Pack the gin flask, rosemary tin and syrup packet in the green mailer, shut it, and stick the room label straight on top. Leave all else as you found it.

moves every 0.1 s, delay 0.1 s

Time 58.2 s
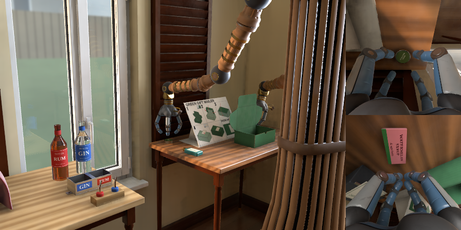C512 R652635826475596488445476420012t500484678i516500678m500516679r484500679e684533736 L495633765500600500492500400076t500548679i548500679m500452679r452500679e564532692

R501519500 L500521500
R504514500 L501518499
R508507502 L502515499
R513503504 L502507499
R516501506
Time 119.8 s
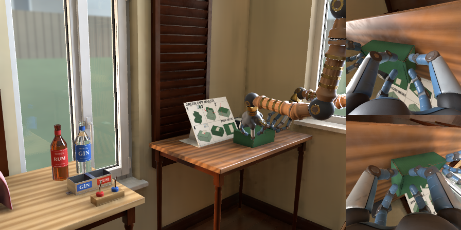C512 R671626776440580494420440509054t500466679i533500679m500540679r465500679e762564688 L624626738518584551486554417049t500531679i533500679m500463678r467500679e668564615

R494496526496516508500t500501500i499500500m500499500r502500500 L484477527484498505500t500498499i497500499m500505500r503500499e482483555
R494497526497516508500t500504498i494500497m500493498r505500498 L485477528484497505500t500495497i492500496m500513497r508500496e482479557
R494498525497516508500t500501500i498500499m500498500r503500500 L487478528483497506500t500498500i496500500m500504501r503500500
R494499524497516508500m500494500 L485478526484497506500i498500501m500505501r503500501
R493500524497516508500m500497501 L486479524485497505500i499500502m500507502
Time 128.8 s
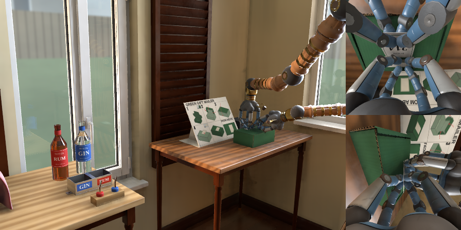C512 R644622761445547569534437570002t500490679i514500677m502512678r489501679e779564681 L628625776498600503489502401019t500519678i519500678m500481678r481500679e657532675

Rt500507496i496499497m498493496r510499494
Rt500508496i494499497m498492495r512499493 Lt500501501m500499501
R501498497t500509495i493499496m498491494r513499492 Lm500498501r498499501
Li501499501
Ri502500500m500502500
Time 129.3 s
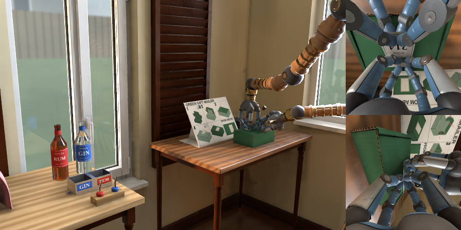C512 R644622761445547569534437570001t500490679i514500677m502511677r489501679e779564681 L628625776498600502489502401018t500519679i519500678m500481678r481500679e657532676

Lm499498501
Ri502500500m500502500
Ri502499500m499502500 Li502499501m499497501
Ri502498500m498502500 Lt500502501
Ri502497500m498502500 Lr497499501
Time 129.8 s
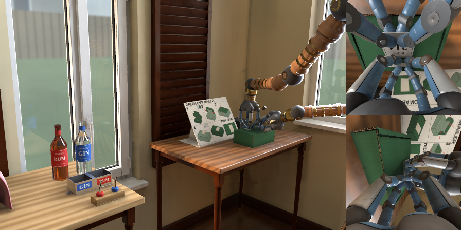C512 R644622760445547569534437570003t500492678i516501677m502515678r490502679e779565681 L628625776498600502489502401019t500519679i519500679m500481678r481500679e657532676

Rt500507496i502497500m498502500
Ri502498500m498502500
hold
hold
Ri502502500m501502500 Lm499497502
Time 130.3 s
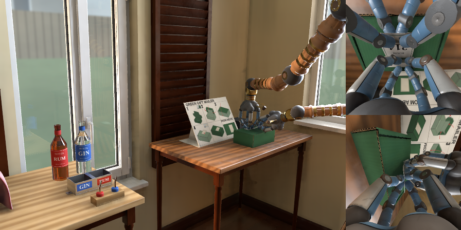C512 R644622760445547569534437570006t500492678i520498677m500518678r490503679e779565681 L628625776498600502489502401019t500519678i519500678m500481678r481500678e657532676

Ri502503500m503502500 Li503499502
Ri502503500m503502500 Lt500503502r497499502
Ri502501500m501502500
Ri502499500m498502500
Ri502499500m498502500
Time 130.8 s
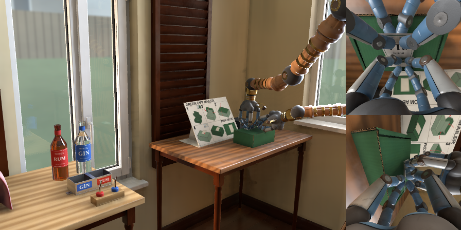C512 R644622760445547569534437570008t500493678i522501677m503520678r490503678e779564681 L628625776498600502489502401019t500519679i519500679m500481679r480500679e657532676

Ri502499500m498502500 Lm500496502
Ri502500500m499502500
Ri502500500m499502500 Li504498502
Ri502500500m500502500
Ri502500500m500502500
Ri502500500m500502500 Lt500504502
Ri502500500m500502500
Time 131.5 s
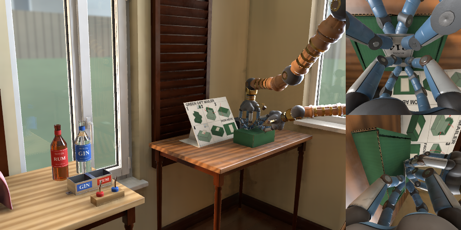C512 R644622760445547569534437570011t500493677i526500677m500524678r490504678e780564681 L628625776498600502489502401019t500519679i519500679m500481679r480500679e657532676

Ri502500500m500502500
Ri502500500m500502500
R501500498i502500500m500502500
R504500495i502500500m500502500 Lt500504501m500495502
R506499492i502500500m500502500 Li505498501
R508498490i502500500m500502500e509499504 Lt500504501
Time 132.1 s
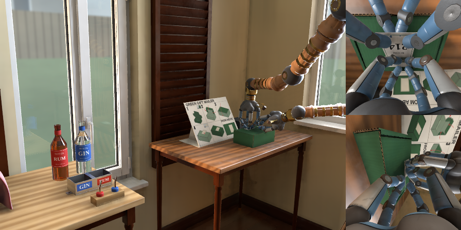C512 R645622759445547569534437570014t500493677i529500677m500527678r490504679e780564681 L628625776498600502489502401019t500520679i519501679m500481679r481500679e657532676

R510498488i502500500m500502500 L502506495i505497502r496499502
R512498487i502500500m500502500 L503505493t500503502i503498502
R511498487i502500500m500502500 L505505492t500501500i500499500m499500500r500500499
R505499493i502500500m500502500 L506505491t500496498i494501497m500507497r506501497
Ri502500500m500502500 L505505491t500492496i489502494m501513494r512502494
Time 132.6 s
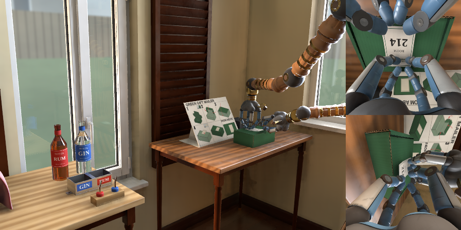C512 R650622754445547569534437570016t500494677i532500677m500530678r491505678e787564682 L629625774498600503489503401022t500521679i521498679m499479679r480499679e658534674

Ri503500500m500502500 L503504493t500493496i489502494m501512494r511501494
Ri503500500m500502500 Lt500496498i493501496
Ri503500500m500502500 Lt500507504i507500504m500492504r492500504
Ri504500500m500502499 Lt500508506
R504499496m500502499 Lt500509506
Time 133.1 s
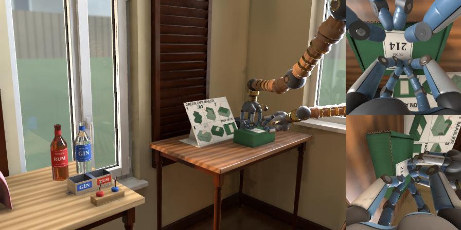C512 R649622754445547569534437570019t500494677i536500677m500533678r491505678e787564682 L630626773498600503489502401008t500514675i515500676m500487676r486501676e659536672

R513497488i504500501m500502500 L502502496t500509505i504500503m500494503r495499503
R522493486499499500500i504500501m500503500 L504504492i503500502m500495502r496499502
R531488495498496498500i504500501m500503500 L507504487t500509504i503500502m500495502r496499502
R537484506497494497500i504500500m500503500e542487512 L510505483t500508504i503500502
R540482513497493497500i504500500m500504500e546483518 L514506481
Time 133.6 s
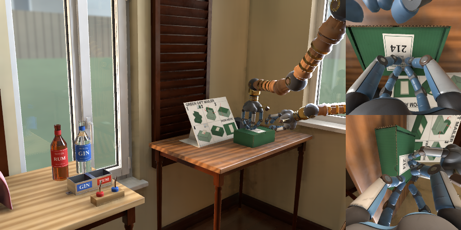C512 R661618750444550566530438573022t500494677i541500678m500536677r491505678e798561683 L632625770498600503489503401021t500519679i519500679m499479679r480499679e660538669

R541481516497492497500i504500500m500504500e546480522 L516506478t500507503m501499501r498501501
R541481516496492496500i505500501m500504501e546477526 L517507477i502500501
R535483513497493497500i505500501m500505501e539477526 L517507479m501500501
R519490507i505500501m500505501 L518507487
R505497502i504500500 L518506497m501501500r500502500
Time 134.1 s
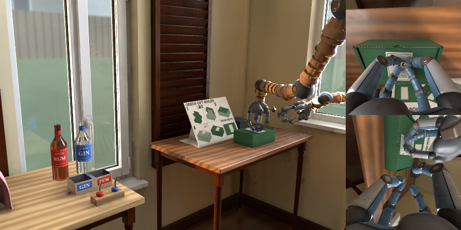C512 R682609757439557554517442580028t500494677i547500678m500542678r491505678e823550694 L640626761497600503490503401022t500521679i520500679m499479680r478499680e665547658

R499499500500500500500i504500500m500504500 L515506505t500505502i502501501r501501500
Ri504500500m500504500 L510506512t500504502i502501500m502500500
Ri504500500m500504500 L501506516t500502501m501500500r502500499
Ri503500500m500505501 L492506518t500499500i500500499m500501499r501499499
Rm500505501 L485506519i499500499
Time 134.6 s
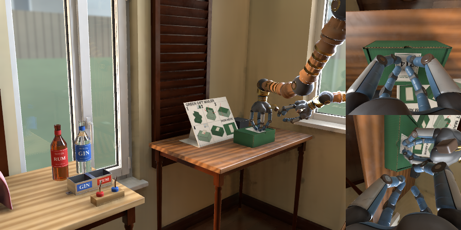C512 R682609757438557554516442580034t500494677i553500679m500548678r491505678e824548695 L644625766497600501489501401026t500526681i522500679m501480679r480501679e666544663

Rm500505500 L483505519t500497500i498500500
Rm500504500 L483505519t500497500m499500500
Rm500503500 L482505515t500497500
L482505503
L482504493i501499500
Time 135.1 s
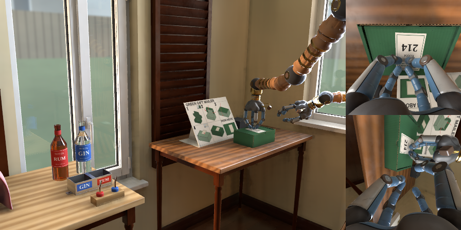C512 R682609757438557554516442580040t500494677i554500679m500553679r491505678e824549695 L636625777498600501490501401018t500519679i519501679m500481678r480500678e661532677

Rm500501500 L483501487i501499500m500499501
L484494485
L486482486t500503501m500498501
L486472486t500501500m500499500
L477470480m500500499
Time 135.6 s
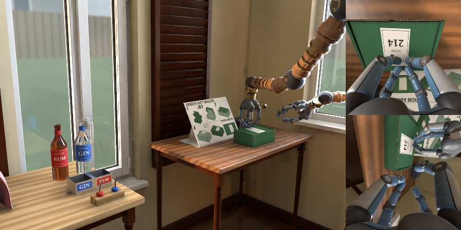C512 R682609757438557554516442580041t500494677i554500679m500554679r491505678e825549695 L627620772498600503489503401021t500520680i520500679m500480679r480500679e658537671

L468472474
L463473471e491506488
L462473470
L462473469
L467476473
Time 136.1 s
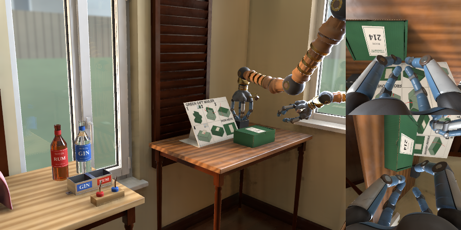C512 R682609757438557554516442580041t500494677i554500679m500554679r491505678e825548695 L609605758498600503489503401020t500520679i520500679m500480678r480500679e654542661

L481486484
hold
hold
hold
hold
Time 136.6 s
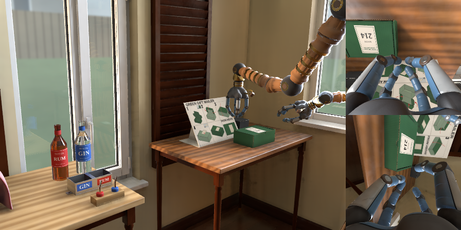C512 R682609757438557554516442580041t500494677i554500679m500554679r491505678e825548695 L602600753498600503489502401020t500520679i520500679m500480678r480500679e651543659

hold
hold
hold
hold
hold
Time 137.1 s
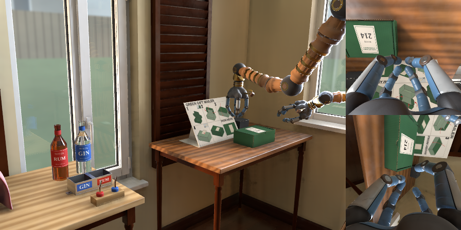C512 R682609757438557554516442580041t500494677i554500679m500554679r491505678e825548695 L602600753498600502489502401020t500520679i520500679m500480678r480500679e651543659

hold
hold
hold
hold
hold
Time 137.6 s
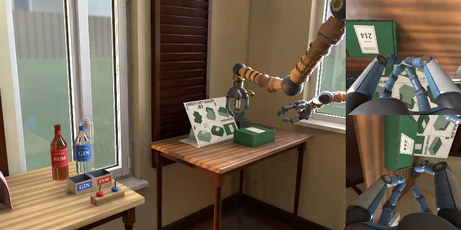C512 R682609757438557554516442580041t500494677i554500679m500554679r491505678e825548695 L602600753498600502489502401020t500520679i520500679m500480678r480500679e651543659

done
